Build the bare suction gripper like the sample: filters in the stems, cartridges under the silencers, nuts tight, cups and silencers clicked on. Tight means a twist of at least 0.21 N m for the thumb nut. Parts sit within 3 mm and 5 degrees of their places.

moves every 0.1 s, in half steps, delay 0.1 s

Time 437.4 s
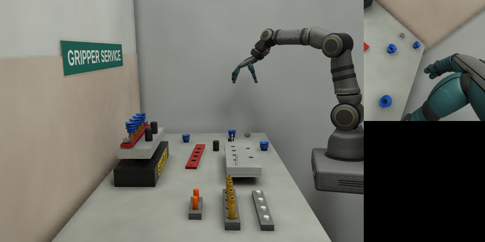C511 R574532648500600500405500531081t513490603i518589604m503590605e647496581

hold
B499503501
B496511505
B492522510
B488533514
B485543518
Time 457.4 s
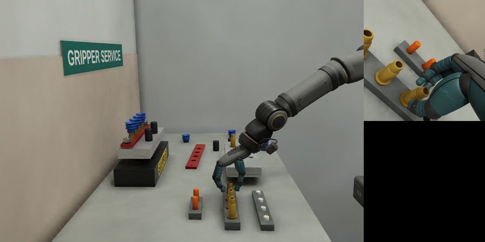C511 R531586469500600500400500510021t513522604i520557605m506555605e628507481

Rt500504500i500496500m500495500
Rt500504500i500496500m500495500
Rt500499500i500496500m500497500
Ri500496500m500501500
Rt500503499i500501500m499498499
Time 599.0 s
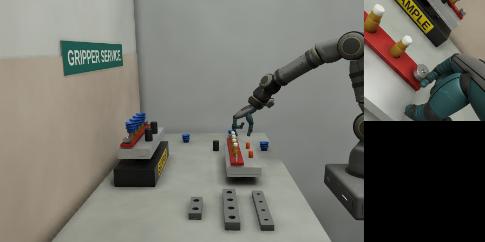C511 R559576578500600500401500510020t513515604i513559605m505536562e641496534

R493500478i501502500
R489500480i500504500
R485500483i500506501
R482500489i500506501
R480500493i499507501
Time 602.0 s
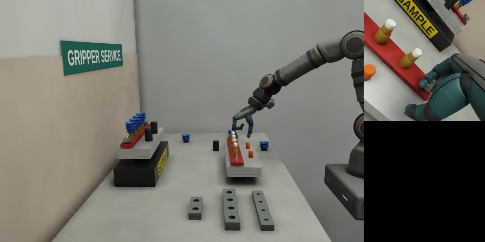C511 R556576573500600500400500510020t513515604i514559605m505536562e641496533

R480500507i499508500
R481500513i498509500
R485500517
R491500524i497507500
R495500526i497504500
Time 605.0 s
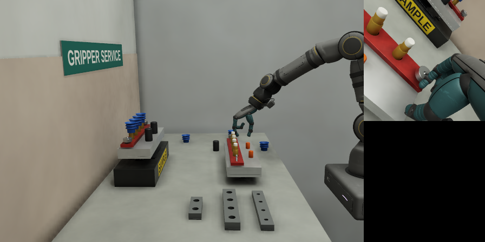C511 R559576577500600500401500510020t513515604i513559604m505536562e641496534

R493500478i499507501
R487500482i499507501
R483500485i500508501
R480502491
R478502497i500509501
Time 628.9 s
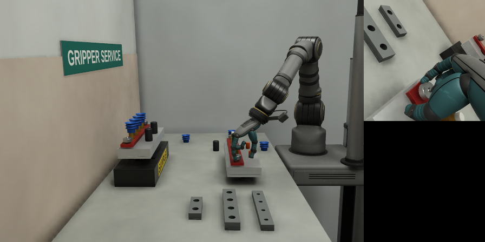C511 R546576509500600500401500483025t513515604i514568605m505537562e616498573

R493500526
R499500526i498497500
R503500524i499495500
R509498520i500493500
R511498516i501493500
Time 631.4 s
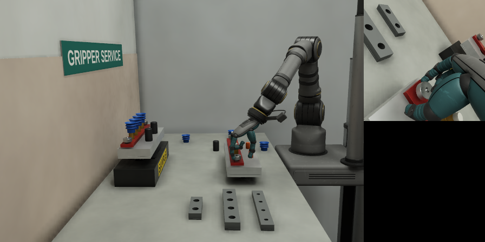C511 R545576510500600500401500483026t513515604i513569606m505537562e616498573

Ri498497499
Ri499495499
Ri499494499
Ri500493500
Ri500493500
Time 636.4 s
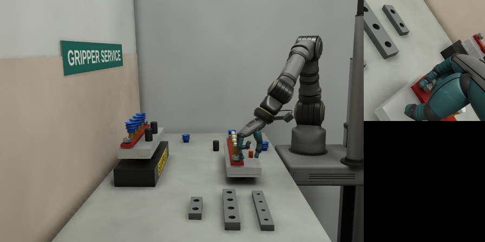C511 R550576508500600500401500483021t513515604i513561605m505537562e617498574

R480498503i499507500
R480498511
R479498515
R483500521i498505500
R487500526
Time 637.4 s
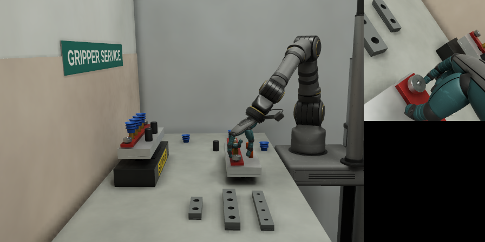C511 R546576514500600500401500484026t513515604i511569605m505537562e617497576

R516500511i501493500
R518500507i502492500
R518498501
R520498495i502492500
R518498489
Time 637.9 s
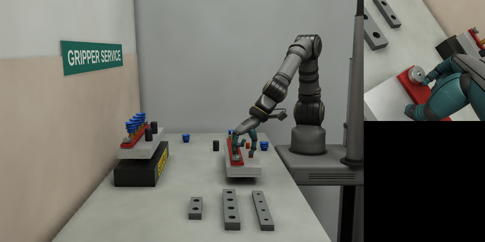C511 R549576515500600500401500484024t513515604i511565605m505537562e619496578

R515500483i502494500
R511500478
R505500476i502500500
R501500478i501503500
R495500482i500504500
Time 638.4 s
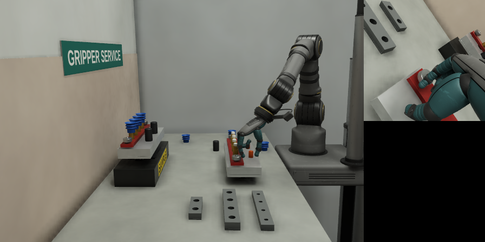C511 R552576510500600500401500484020t513515604i514559605m505537562e618497576

R491498486i499505500
R486500489i499506500
R482500491i499507500
R480500497i499508501
R478500503i499509501
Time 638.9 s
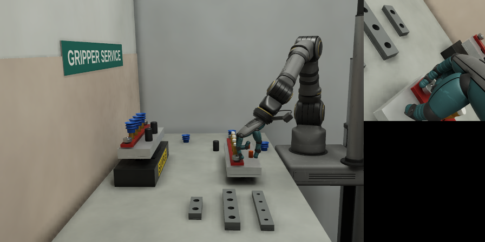C511 R549576507500600500401500483021t513515604i514560605m505537562e616498573

R478500511i499509501
R479498515
Ri498507500
hold
Ri498500500
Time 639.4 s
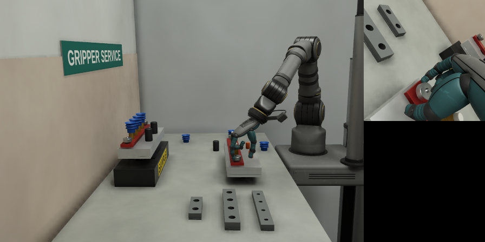C511 R546576508500600500401500483026t513515604i513570606m505537562e616498573

Ri498498500
Ri499496500
Ri499494500
Ri500493499
Ri500492499
Ri501491499
Ri501491500
R500500508i501490500
R498500512i501489499
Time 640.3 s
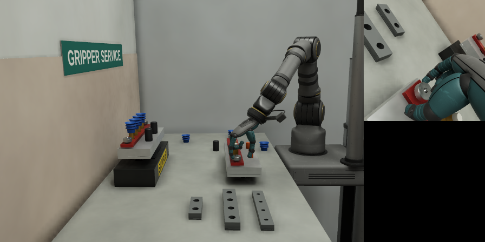C511 R546576509500600500401500484026t513515604i512569605m505537562e615498573

R497500514i501489499
R499500518i501489499
R501498520i500489499
R503500520i500488499
R505500518
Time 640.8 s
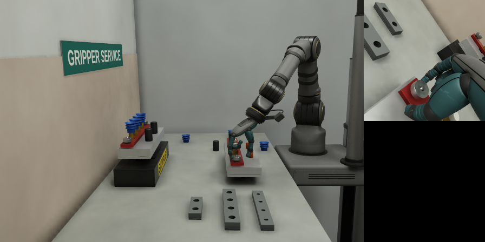C511 R545576511500600499401500483025t513515604i513568606m505537562e616497575

R509500516i500486498
R511500514
R514498511i501487498
R516498507i502488498
R516498505i502488498
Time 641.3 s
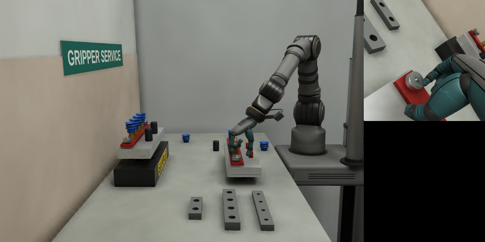C511 R546576515500600500401500484024t513515604i511564605m505537562e617497577

R518498503
R516498499i502492499
R514500499i501500500
R512500496i500506501
R510500494i499509501
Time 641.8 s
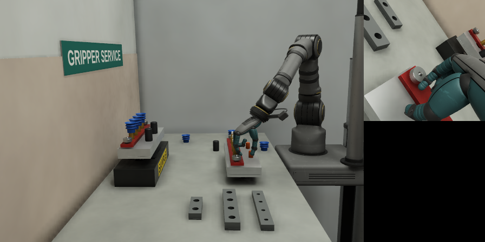C511 R550576515500600500401500484018t513515604i514554604m505537562e619496578

R508498492i499508501
R506498490i500507501
R504500488i500507501
R502500488
R500500490i501507501
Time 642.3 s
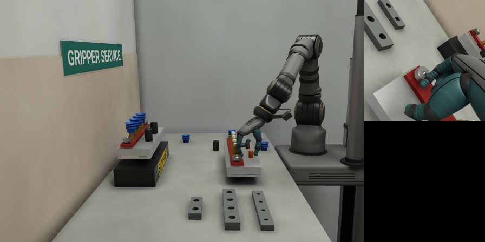C511 R552576513500600500401500484021t513515604i512561605m505537562e619496578

Ri501508501
hold
Ri502509501
Ri502509501
R500500496i502510501
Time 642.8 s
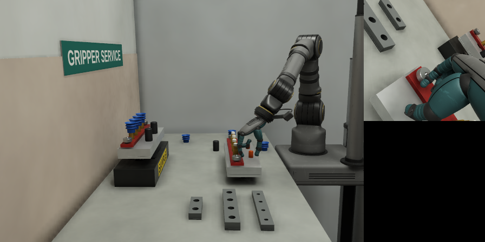C511 R552576513500600500401500484022t513515604i512561605m505537562e619496578

R506498496
R510490496i502510501
R508472498
R504466502
Ri500499499
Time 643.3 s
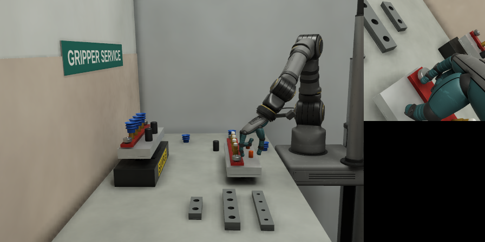C511 R554573512500600500401500484026t513515604i514570606m505537562e620496580

R500490502i499494499
Ri499494499
Ri499496500
hold
Rt500499500
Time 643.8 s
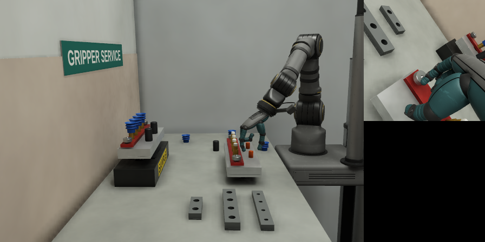C511 R554571512500600500401500484024t513514604i513565605m505537562e620496580

Rt500495501i501506501m499500508
Rt500486501i503515501m499509527
Rt500479500i506521500m499534540
Rt500480498i504515499m500545534
Ri504511498m501543517
Rm501526503
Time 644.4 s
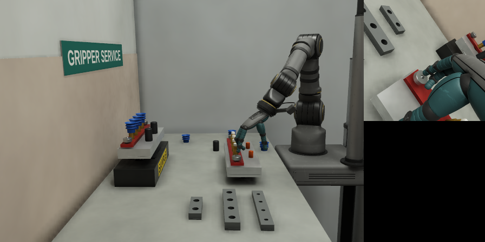C511 R554571512500600500401500484078t513492604i518587605m504577606e620496580

Rm501512499
hold
hold
Rm500501500
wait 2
R494494502500484500500t500509501i500495501m500495500
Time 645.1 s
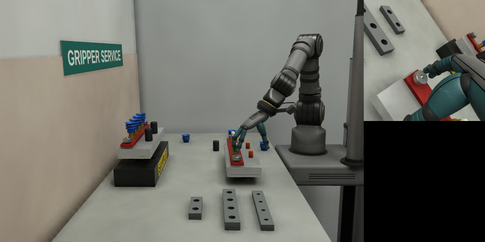C511 R554571512500600500401500484081t513490603i520588605m505590605e620496580

R490488502500470500500t500515501i500489501m500489500
R482486501500460500500t500515501i501489500m500488500
R474490499500456500500t500512500m500488500
R464494497500456500500t500512500i500493499m500488500
R458496496500456500500t500506500i500489500m500488500
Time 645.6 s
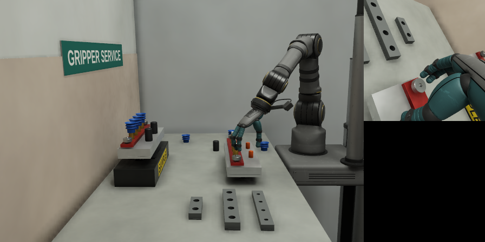C511 R550569511500600500410500456053t513508605i520575605m505574605e619495582

R460500497500456500500t500506500m500495500
R464504499500456500500i500495500m500495500
R472508499500456500500t500501500i500500499m500499500
R480512499498460502500t500505499i500498499m500496499
R490522500498472502500t500500499i500499500m500499500
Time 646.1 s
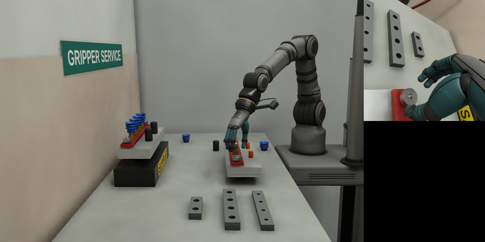C511 R542571510500600501430501428039t513514604i520566605m505566605e614497580

R496530502t500504499i500497500m500497499
R500530502t500499500i500499500m500499500
R500524502t500499501
R500514502
hold
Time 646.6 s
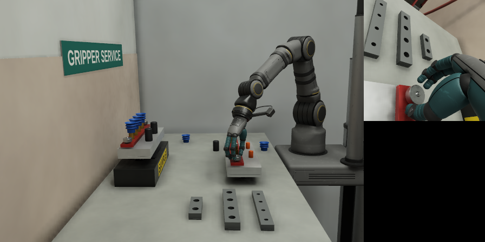C511 R542577510500600500435500424036t513515604i520564605m505564605e611498579

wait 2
Rt500503500i500498501m500498501
R500500502500498498500t500505500i500496501m500496501
Rt500505500i500496500m500495500
Rt500505500i500494500m500494500
Rt500505500i500494500m500494500
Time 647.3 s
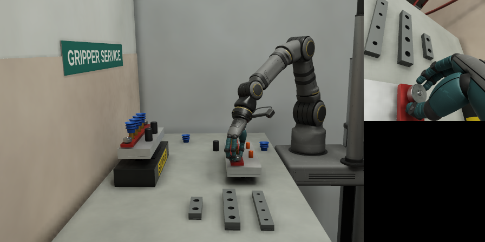C511 R542577510500600500435500424028t513519605i520560605m505560605e611498579

Rt500505500i500495500m500495500
Rt500500499i500494500
Rt500508498i499496499m500496498
Rt502520494i498491497m500491496
Rt503531488i498486494m499486493
Rt503531487i498485494m499485493
Rt503531486i498484494m499484493
hold
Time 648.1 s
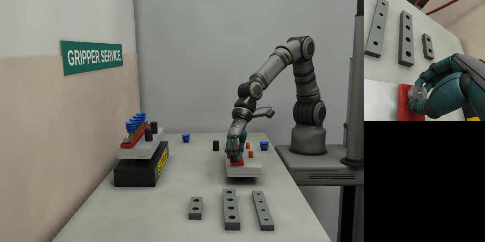C511 R542577510500600500435500424018t513524604i520554605m504555605e611498578

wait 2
R498498502500520500500
R498498502500538500500
R498498502500550500500
R498498504500552500500
R498498504500554500500
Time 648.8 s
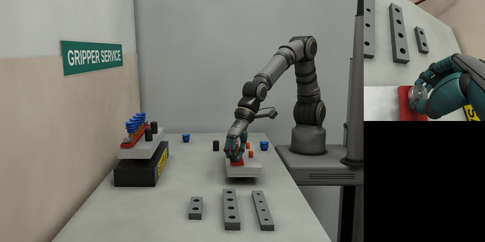C511 R542577510501600500420501440018t512524604i520554605m504555605e614498576

R498498504500554500500
R498498504500554502500e517506469
R498498504500554502500
R498498504500554500500
R498498506500556500500
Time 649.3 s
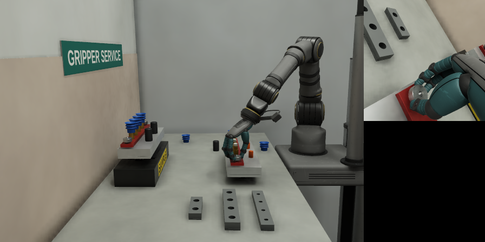C511 R542577510500600500403500478018t510524604i521553605m504556606e618499570

R498498506500556500500
R498498506500554500500
R498498506500554500500t509530487m501483492
R498498506500554500500
R498498506500554498500t512530487m500483492
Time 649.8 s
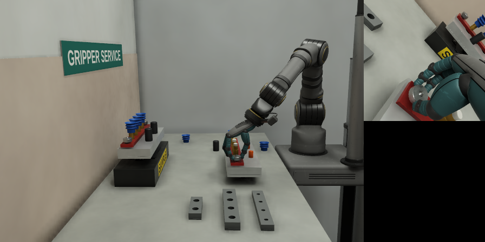C511 R542577510499600500402499520017t507524603i522552605m505555605e618503561

R500498506500552498500
R500498506500542498500t514530487
R500498506500532500500
R500498506500522498500
R500498506500520498500t515530486i495485494
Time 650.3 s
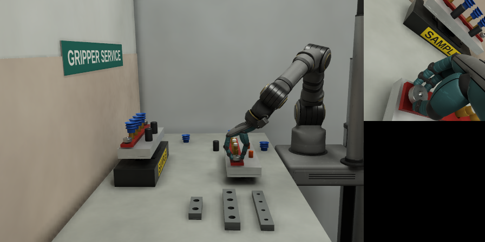C511 R542577510499600500413499550017t507525604i522552605m504555605e617507555

R500498506500520498500
R500498506500520498500
R500498506500520498500
R502498506500520498500t515531486
R502498506500520498500
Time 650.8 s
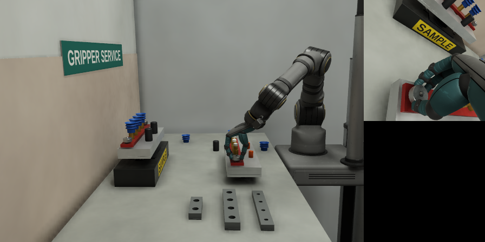C511 R542577510500600500421500561017t508524604i521553605m504555606e616509552

R502498508500520498500
R502498506500520498500
R500498502500498500500t515531485
hold
hold
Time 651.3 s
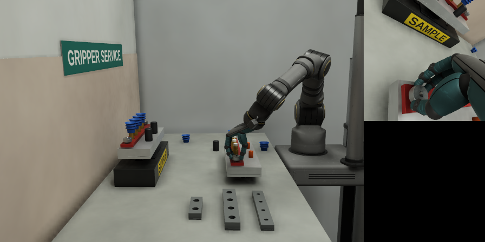C511 R542577510499600500425499567018t510524604i521553605m504555606e615510551

hold
hold
R500498504500494500500t511525490i497487495m501486493
R500498504500488500500t504510498i499495499m501494498
Rt499500500i500501500m500501500
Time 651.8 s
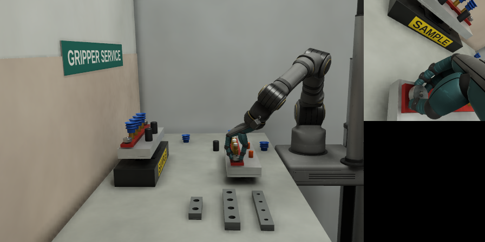C511 R542577510499600500422499562019t513523604i521553605m504556606e616509552

R500498502500496498500t499499500i500501500
Rt500499500i499502500m499502500
R500500502500500500500t500498500i499502500m500502500
Rt500495500i499505500m500505500
Rt501492499i500509499m501508499
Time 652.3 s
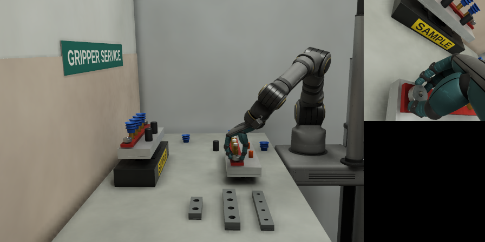C511 R542577510500600500420499560026t512520605i520558605m503559606e616509552

R500498502t501494500m501505500
Ri500504500
R500496502m501500500
R498484502
R498470504498496500500t500501500
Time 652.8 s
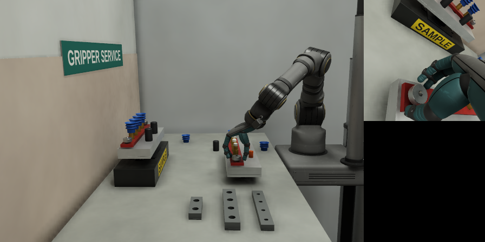C511 R542576510500600500420499560038t513514605i520564605m505564605e616509552

R500458512498484500500
R501454522500470500500
R505456540500460500500
R506460556500458500500
R507466572500458500500
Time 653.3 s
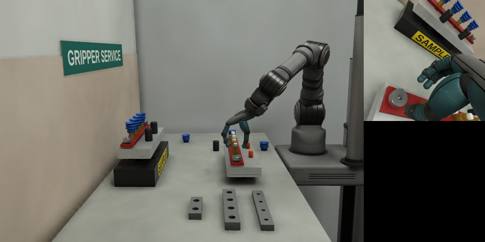C511 R543567516499600500409500541037t513515604i520564605m505564605e619501565

R507470582500458498500
R507476588500458498500
R509482592500458500500
R509488592500458500500
R509492592500458500500
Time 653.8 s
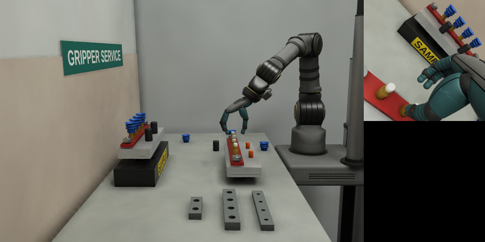C511 R545562536499600499400499508037t513515604i520564605m505564605e623494592

R509496592502458498500e518512617
R509498590502458498500e518522617
R509502590500458498500e518534615
R509506590500460500500e520544611
R509510590500460500500e518554609
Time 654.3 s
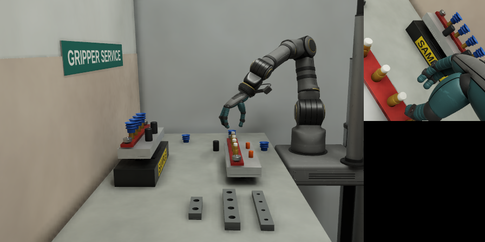C511 R547562556500600499403500474037t513515604i520564605m505564605e627500619

R509516588502458500500
R507520580502458498500
R506524568502458498500
R504528554500458500500
R503532540500458500500
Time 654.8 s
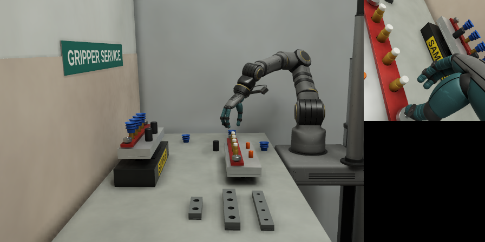C511 R549566574500600499417500444037t513515604i520564605m505564605e630515640

R503530526500458500500e478564551
R499528514502460500500
R500530506502472500500
R500532502
R500530500
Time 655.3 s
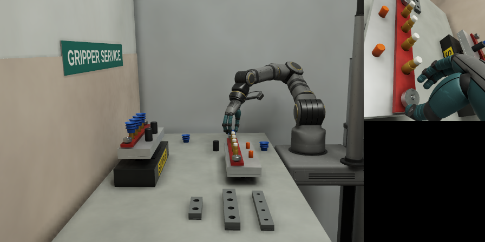C511 R549574577500600500434500425037t513515604i520564605m505564605e625525648

R500524500
R498514500
hold
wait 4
R500500498
hold
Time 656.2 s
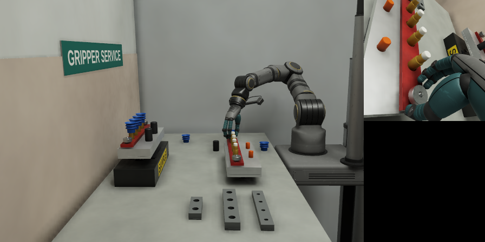C511 R549577577500600500434500425037t513515604i520564605m505564605e625525648

hold
hold
R498500502t500503500i500497500m500497500
R496500504500498498500t500505500i500495500m500495500
Rt500505500i500495500m500495500
Rt500505500i500495500m500495500
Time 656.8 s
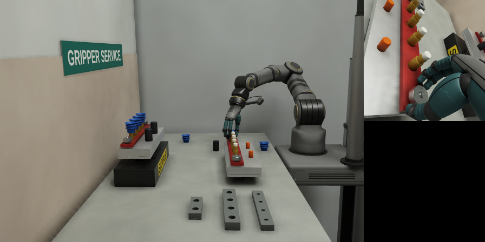C511 R549577577500600500435500424031t513518605i520561605m505561605e624525648

Rt500504500i500495500m500495500
Rt500504500i500495500m500495500
Rt500499500i500495500m500499500
Rt500501500i500499500m500499500
Rt501513496i499495498m500493497
Rt502525492i498490497m500488495
Rt502523492i498490497
Ri498490497m500488495
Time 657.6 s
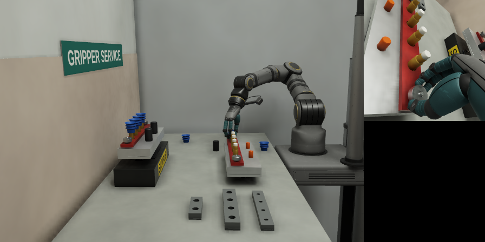C511 R549577577501600500435500424019t513523604i520554605m506556605e624525648

hold
Rt503523492i498489497m499487495
Rt503526490i498488496m499485494
R498500500500504500500t504530487i498485495m499483493
R498500500500520500500
R500500500500538500500i498486495
R500500500500550500500e538442455
R500500502500554500500
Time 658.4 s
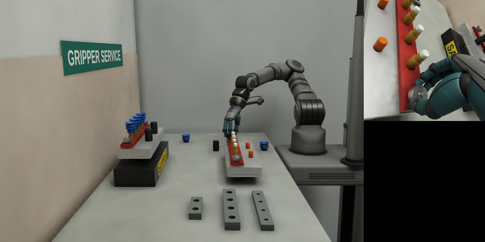C511 R549577577501600500424500435019t511523604i521553605m505556606e629518643

R498500502500556500500
R498500502500552500500
R498500502500536500500
Rt509530487m499483492
hold
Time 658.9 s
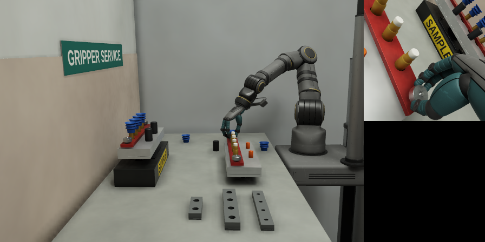C511 R549577577500600500406500466018t509524604i521553605m505556606e635507631

hold
R498500502500496500500t507523491i497490496m499487494
R498500502500494500500t502508498i499496499m500495499
R498500502500490500500t499500500i500501500m500501500
R500500502500490500500t499499500i500501500m501502500
